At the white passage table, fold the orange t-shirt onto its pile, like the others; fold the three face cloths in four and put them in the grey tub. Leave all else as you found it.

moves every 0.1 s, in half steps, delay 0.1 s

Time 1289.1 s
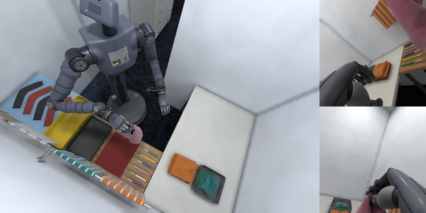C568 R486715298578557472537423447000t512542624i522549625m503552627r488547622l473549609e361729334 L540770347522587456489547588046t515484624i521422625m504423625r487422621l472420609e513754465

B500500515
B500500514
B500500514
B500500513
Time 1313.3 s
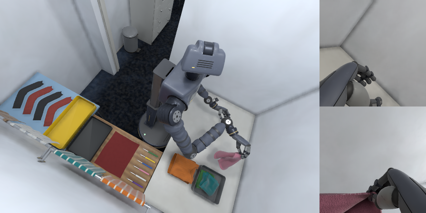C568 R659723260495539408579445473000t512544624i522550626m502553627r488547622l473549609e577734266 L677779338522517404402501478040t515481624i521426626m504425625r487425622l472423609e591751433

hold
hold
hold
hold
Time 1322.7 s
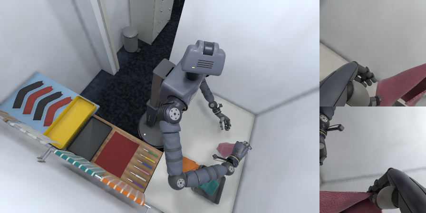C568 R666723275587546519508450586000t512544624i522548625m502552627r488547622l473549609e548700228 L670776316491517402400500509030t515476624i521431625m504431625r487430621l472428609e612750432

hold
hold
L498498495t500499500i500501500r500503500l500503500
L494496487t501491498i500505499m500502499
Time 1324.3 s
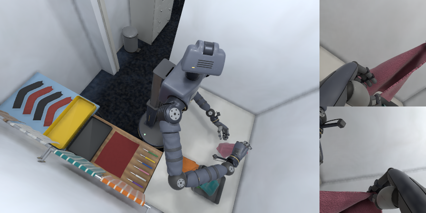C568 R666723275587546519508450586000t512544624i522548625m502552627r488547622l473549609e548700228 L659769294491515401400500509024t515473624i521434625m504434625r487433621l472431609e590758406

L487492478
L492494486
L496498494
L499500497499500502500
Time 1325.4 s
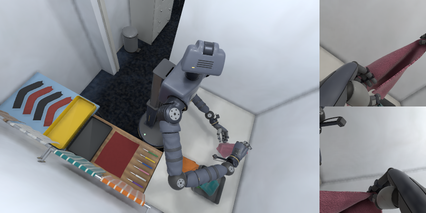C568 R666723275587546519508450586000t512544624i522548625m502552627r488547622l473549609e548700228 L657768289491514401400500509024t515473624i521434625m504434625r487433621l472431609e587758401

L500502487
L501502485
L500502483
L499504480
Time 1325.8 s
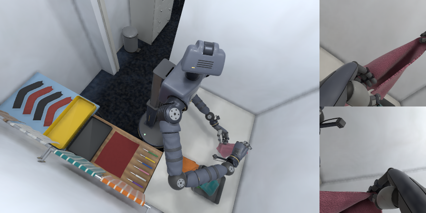C568 R666723275587546519508450586000t512544624i522548625m502552627r488547622l473549609e548700228 L657768286491514401400500509024t515473624i521434625m504434625r487433621l472431609e588758399

L499504480
L498504482
L495504483e506500489
L495502483e505500491
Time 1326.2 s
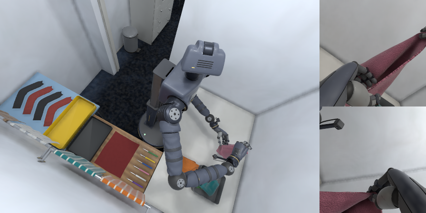C568 R666723275587546519508450586000t512544624i522548625m502552627r488547622l473549609e548700228 L657769282491514401400500509024t515473624i521434625m504434625r487433621l472431609e589758395

L497500486
L497500490
L496502494
hold
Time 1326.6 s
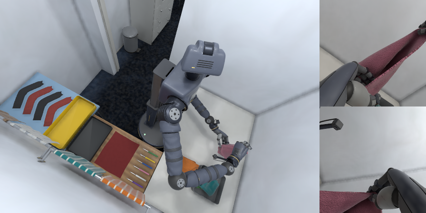C568 R666723275587546519508450586000t512544624i522548625m502552627r488547622l473549609e548700228 L656770279491514401400500509024t515473624i521434625m504434625r487433621l472431609e590758393

L500500500
hold
hold
hold
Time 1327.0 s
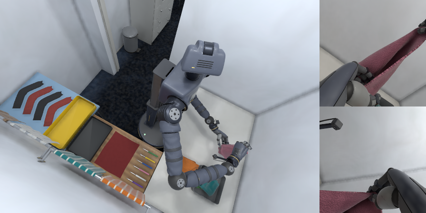C568 R666723275587546519508450586000t512544624i522548625m502552627r488547622l473549609e548700228 L656770279491514401400500509024t515473624i521434625m504434625r487433621l472431609e590758393

hold
hold
hold
hold
hold
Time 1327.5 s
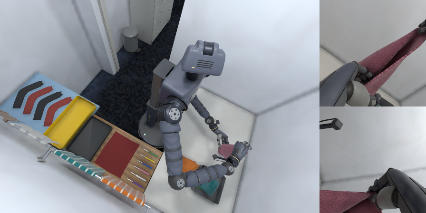C568 R666723275587546519508450586000t512544624i522548625m502552627r488547622l473549609e548700228 L656770279491514401400500509024t515473624i521434625m504434625r487433621l472431609e590758393

hold
hold
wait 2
Lt500498500i500501500m500502500r500502500l500503500
Lt500495500i500504500m500505500r500505500l500505500
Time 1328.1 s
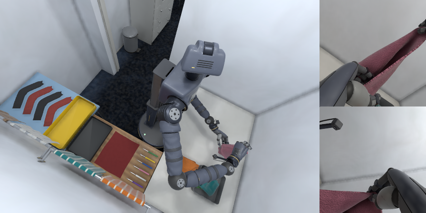C568 R666723275587546519508450586000t512544624i522548625m502552627r488547622l473549609e548700228 L656770279491514401400500509024t515473624i521434625m504434625r487433621l472431609e590758393

Lm500505500l500506500
L501500498t500496500i500504500m500505500r500505500l500506500
Lt500496500i500504500m500505500r500505500l500506500
Lt500496500i500504500m500505500r500505500l501506500
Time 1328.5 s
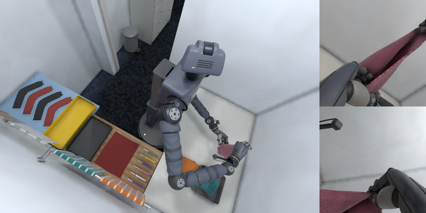C568 R666723275587546519508450586000t512544624i522548625m502552627r488547622l473549609e548700228 L656770278491514401400500509013t515467624i521439625m504440625r487439622l472438610e590758393

Lt500496500i500504500m500505500r500505500l501506500
Lt500496500i500504500m500505500r500505500l500506500
Lt500496500i500504500m500505500r500505500l500506500
Lt500496500i500505500m500505500r500505500l500506500
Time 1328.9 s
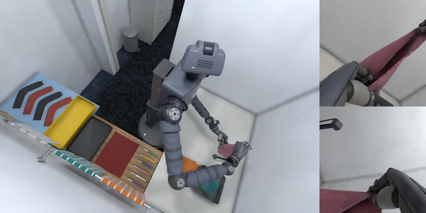C568 R666723275587546519508450586000t512544624i522548625m502552627r488547622l473549609e548700228 L656770278491514401400500509003t515463624i521443625m504446626r487445622l472446610e590758393

Lt500494500i500505500m500506500r500505500
Lt500493499i500506499m500506499r500505500
Lt500496499i500507499
Li500508498
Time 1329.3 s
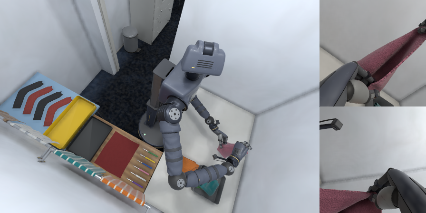C568 R666723275587546519508450586000t512544624i522548625m502552627r488547622l473549609e548700228 L656770278491514401400500509001t515463626i521446626m503449627r487452622l472451610e590758393

Lt501488497i499505498m501505498
Lt503469488i498514494m501509495
Lt506455476i497522489m502514492
Lt508450469i497527485m502516490
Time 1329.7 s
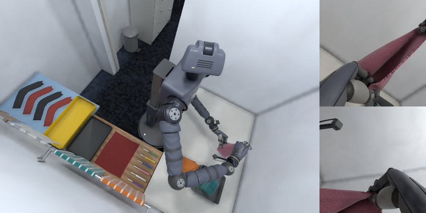C568 R666723275587546519508450586000t512544624i522548625m502552627r488547622l473549609e548700228 L656770278491514401400500509000t514463626i521447626m503450627r487453622l472451610e590758393

hold
L501500503
hold
L502500501
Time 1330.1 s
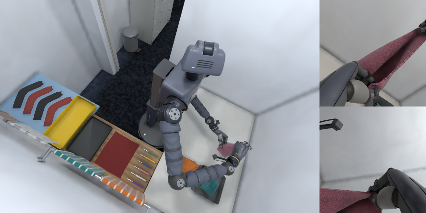C568 R666723275587546519508450586000t512544624i522548625m502552627r488547622l473549609e548700228 L656770279491514401400500509000t514461625i522446626m504450627r487453622l472451610e590758393

L503500499e509500503
hold
hold
hold
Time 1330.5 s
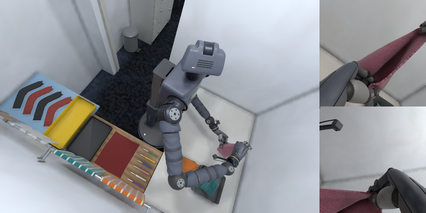C568 R666723275587546519508450586000t512544624i522548625m502552627r488547622l473549609e548700228 L656770279491514401400500509000t514461625i522446626m504450627r487453622l472451610e591758393

hold
hold
hold
hold
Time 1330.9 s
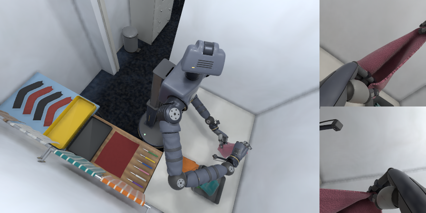C568 R666723275587546519508450586000t512544624i522548625m502552627r488547622l473549609e548700228 L656770278491514401400500509000t514461625i522446626m504450627r487453622l472451610e591758393

hold
hold
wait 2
R497500503499504502500 L504498508503500497500
R496502505500508504500 L506498517508502496500
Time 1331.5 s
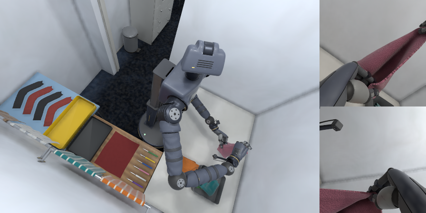C568 R666723275587546519508450586000t512544624i522548625m502552627r488547622l473549609e548700228 L656770278491514401400500509000t514461625i522446626m504450627r487453622l472451610e591758393

R493502508502514507500 L509498529510502495500e504502525
R492502510500518511500 L512496536514502492500e509502533
R491504514500522513500 L514496543518504492500e511502538
R491506514501524513500 L516494549521506491500
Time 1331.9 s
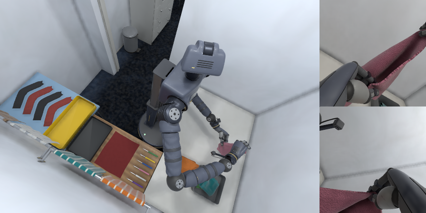C568 R665724276585551510519451585000t512544624i522548625m502552627r488547622l473549609e546698227 L658770284491522403401503510000t514461625i522446626m504450627r487453622l472451610e592758398

R488508515501526515500 L516494549522506491500
R488508515501526515500 L515496546521504491500m502516491
R489508513503526514500 L513494545521504491500
R489508513505526515500 L512492543521504491500
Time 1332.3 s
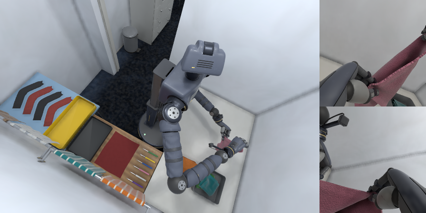C568 R662726278580560494541453579000t512544624i522548625m502553627r488547622l473549609e546690226 L662769295489538408401508515000t514461625i522447626m504450626r487453622l472451610e594758406

R489508513507524515500e523464500 L511492540519504490500
R491510514509524516500i496475486 L509492540518504492500e526494539
R491510514509524516500 L510488538518504492500
R491510514507524515500 L510486538518506492500
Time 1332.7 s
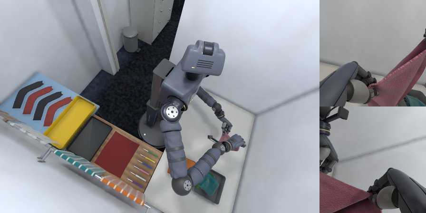C568 R659728280570569483560455566000t512544624i522549625m502553628r488547622l473549609e550683225 L664768304490552415403512520000t514461625i522447626m503450626r487453622l472451610e598757414

R491512514507524515500 L508486537518506492500
R489514513509524516500 L506486534518504492500
R489512513509524516500 L505486532518504492500
R489512513512524515500 L503486531518504492500
